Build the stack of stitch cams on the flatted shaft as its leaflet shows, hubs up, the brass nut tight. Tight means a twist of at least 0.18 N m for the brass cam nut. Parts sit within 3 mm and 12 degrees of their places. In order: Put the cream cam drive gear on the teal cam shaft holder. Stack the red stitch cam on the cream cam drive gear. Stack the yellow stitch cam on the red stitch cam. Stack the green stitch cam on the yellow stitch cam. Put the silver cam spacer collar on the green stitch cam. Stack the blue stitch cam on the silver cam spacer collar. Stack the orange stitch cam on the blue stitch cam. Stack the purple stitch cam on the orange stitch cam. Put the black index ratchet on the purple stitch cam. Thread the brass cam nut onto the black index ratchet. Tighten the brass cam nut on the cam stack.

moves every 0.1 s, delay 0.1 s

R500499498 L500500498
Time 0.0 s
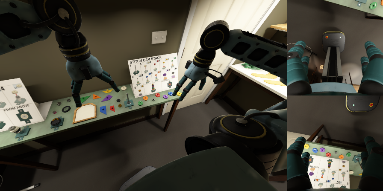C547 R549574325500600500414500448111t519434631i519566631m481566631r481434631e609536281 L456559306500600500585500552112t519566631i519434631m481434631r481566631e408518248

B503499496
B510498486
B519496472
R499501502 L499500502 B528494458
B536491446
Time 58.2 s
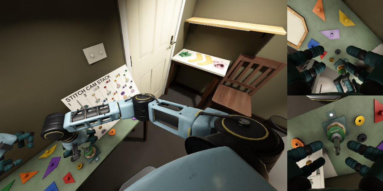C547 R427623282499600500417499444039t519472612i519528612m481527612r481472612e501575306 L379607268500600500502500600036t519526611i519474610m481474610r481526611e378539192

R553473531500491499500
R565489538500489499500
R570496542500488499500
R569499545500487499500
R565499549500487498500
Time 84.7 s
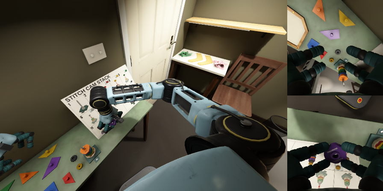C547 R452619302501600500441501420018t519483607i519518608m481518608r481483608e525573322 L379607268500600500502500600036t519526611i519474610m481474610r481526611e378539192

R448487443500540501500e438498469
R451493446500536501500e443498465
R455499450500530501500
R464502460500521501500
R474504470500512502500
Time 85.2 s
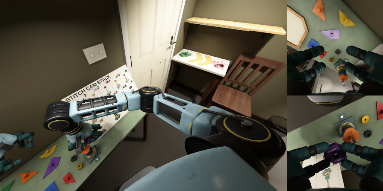C547 R432617281501600500410501456018t519483607i519518608m481518608r481483608e502573308 L379607268500600500502500600036t519526611i519474610m481474610r481526611e378539192

R485503483
hold
hold
hold
hold
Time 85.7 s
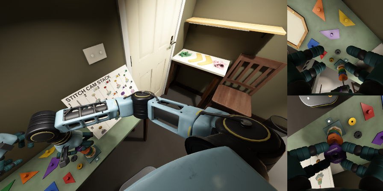C547 R427618277500600500408500460018t519483607i519518608m481518608r481483608e498573304 L379607268500600500502500600036t519526611i519474610m481474610r481526611e378539192

hold
hold
R502499500
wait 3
R502504500
R503508500500501500500
R503512500
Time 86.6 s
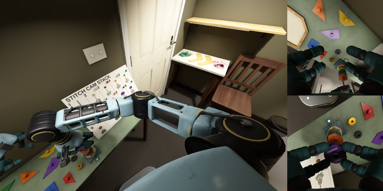C547 R427619277500600500408500460018t519483607i519518608m481518608r481483608e499574305 L379607268500600500502500600036t519526611i519474610m481474610r481526611e378539192

R502514499
R502515499500500500500
R502516499
R502516500500499500500
R501514500
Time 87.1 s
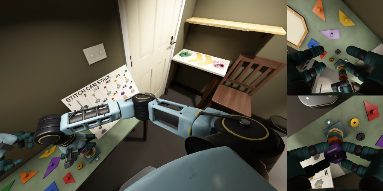C547 R428624277500600500408500461018t519483607i519518608m481518608r481483608e500576304 L379607268500600500502500600036t519526611i519474610m481474610r481526611e378539192

R501510500
hold
hold
hold
hold
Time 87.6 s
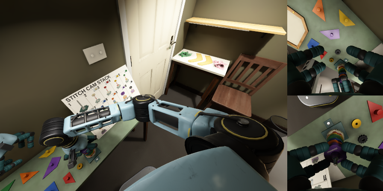C547 R428628277500600500408500460018t519483607i519518608m481518608r481483608e500577303 L379607268500600500502500600036t519526611i519474610m481474610r481526611e378539192

Rt500505498i500492496m500492496r500507496
Rt500501500i500501500m500501500r500501500
Rt500498500i500502500m500502500r500498500
Rt500496500i500504500m500504500r500496500
Rt500491503i500507503m500507503r500492503
Rt500489504i500509504m500509505r500490504
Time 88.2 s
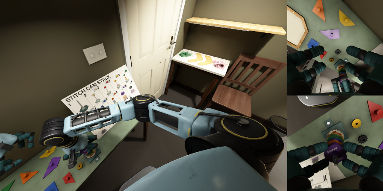C547 R428628277500600500408500460026t519479608i519522608m481522608r481479608e500577303 L379607268500600500502500600036t519526611i519474610m481474610r481526611e378539192

Rt500492504m500507504
Rt500497502i500503502m500503502r500496502
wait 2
R502492500 L507504500
R502480500 L516512502
R510469508 L529524504
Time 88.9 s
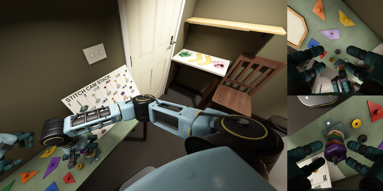C547 R428627277500600500408500460039t519472612i519528612m481528612r481472612e500577304 L380608268500600500502500600036t519526611i519474610m481474610r481526611e378539193

R522464522 L542536505
R535467537 L551545506
R545475547e542485540 L555551507
R550482553e550483541 L549556505500501499500
R552486555e554483537 L537562504e499528531
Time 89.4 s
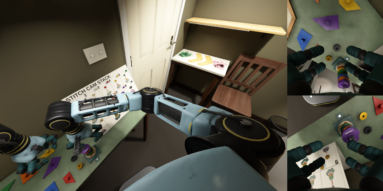C547 R439615289499600500408499460039t519472612i519528612m481528612r481472612e513572317 L397624271499600500502500600036t519526611i519474610m481474610r481526611e377542204

R553488555e556489529 L524561501
R553488555 L513553499
R553488555 L506537499
R552488555 L503520499
R547490549 L502508499
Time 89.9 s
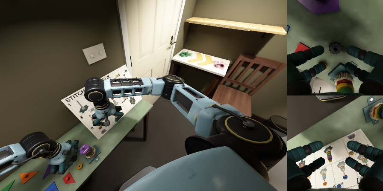C547 R459610311499600500408499460039t519472612i519528612m481528612r481472612e537568326 L405646271501600499503501600036t519526611i519474610m481474610r481526611e378551212

R539492540
R528494528 L500500499
hold
R507498506
hold
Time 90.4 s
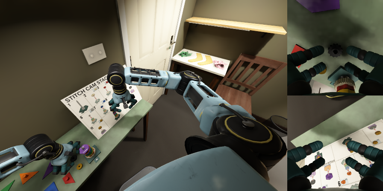C547 R472607325499600500408499460039t519472612i519528612m481528612r481472612e547566327 L405647271500600500503500600036t519526611i519474610m481474610r481526611e377552212

hold
hold
L500507499t500497499i500504499m500504499r500496499
L500514499
L500517499t500497499
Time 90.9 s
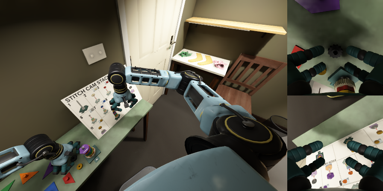C547 R472607325500600500408500460039t519472612i519528612m481528612r481472612e547566327 L404649271500600500503500600032t519524610i519476610m481476610r481524610e377553212

L501515499t500496499i500506499m500506499r500497499
L501509499t500494500m500505500r500494500
Lt500495500i500505500m500505500r500494500
Lt500495500i500505500m500505500r500495500
Lt500495500i500505500m500505500r500495500
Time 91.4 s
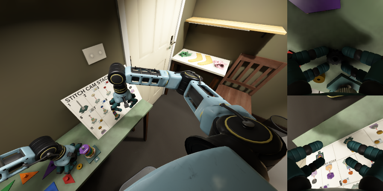C547 R472607325500600500408500460039t519472612i519528612m481528612r481472612e547566327 L404652271500600500503500600019t519518609i519483609m481483609r481518609e378554213

Lt500495500i500505500m500505500r500495500
Lt500495500i500505500m500505500r500495500
Lt500496501i500504501m500505501r500495501
Lt500496501i500504501m500504501r500496501
Lt500500499i500501499m500501499r500499499
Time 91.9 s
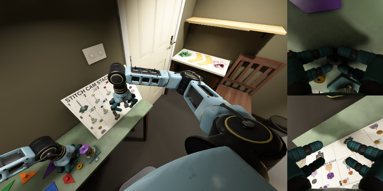C547 R472607325500600500408500460039t519472612i519528612m481528612r481472612e547566327 L404652271500600500503500600006t519511609i519489609m481489609r481512609e378554213

Lt500498498i500504497m500504497r500496497
Lt500497496i500507494m500507494r500493494
Lt500496497
Lt500495498i500507496m500507496r500493496
hold
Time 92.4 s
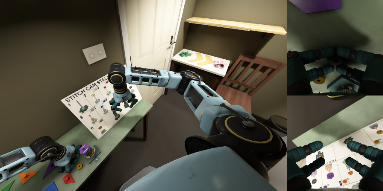C547 R472607325500600500408500460039t519472612i519528612m481528612r481472612e547566327 L405653271500600500503500600002t519510607i519492606m481491607r481509607e378554213

hold
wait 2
L501492499
L501484499500499500500
L500475500500498500500
L500471500500497500500
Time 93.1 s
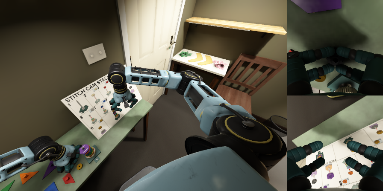C547 R472607325500600500408500460039t519472612i519528612m481528612r481472612e547566327 L405650271500600500502500600002t519509608i519491607m481491608r481509607e377553212

L500469500500495500500
L501469499500494500500
L501469499500493500500
L501469499499493500500
L501469499499492500500
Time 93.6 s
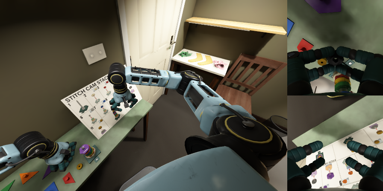C547 R472607325500600500408500460039t519472612i519528612m481528612r481472612e547566327 L405637271500600501494499600002t519509608i519492607m481491608r481509607e377549207

L501468500499492500500
L501469500500492500500
L503469500500492500500e501488497
L505469500500492500500
L510470501499491500500
